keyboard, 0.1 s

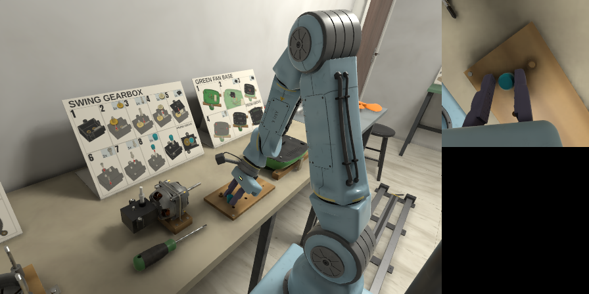R 58 478 600, -49 84 -22, -40 0 91, 28. Base. Camera 509, 3 47 88, 100 -7 0

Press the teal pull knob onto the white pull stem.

> x28
